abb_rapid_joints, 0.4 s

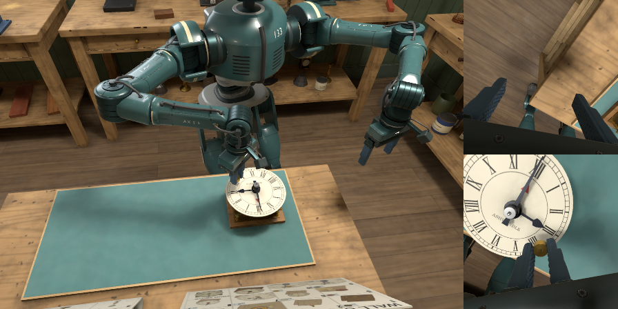R joints 98 50 -99 113 94 -86 -148, 418 -197 957, -1 -1 -100, 52 -86 0, 18. L joints 102 38 -100 86 -81 88 53, 520 197 994, 0 0 -100, 9 -100 0, 90. Torso joints 383. Base. Camera 916 -423 1632, -63 27 -73, 38 93 1
T_ROB_R: MoveAbsJ [98.5,49.5,-99.1,112.8,94.2,-86.0,-148.5], vmax, fine, tool0;
T_ROB_R: g_MoveTo 17.8;
T_ROB_L: MoveAbsJ [101.8,38.0,-99.6,86.4,-80.8,88.3,52.5], vmax, fine, tool0;
T_ROB_L: g_MoveTo 90.0;
Set_torso [383.2];
Set_base [0.0,0.0,0.0];

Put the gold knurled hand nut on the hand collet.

T_ROB_R: MoveAbsJ [97.2,39.1,-97.3,105.0,94.8,-86.3,-156.7], vmax, fine, tool0;
T_ROB_R: g_MoveTo 0.5;
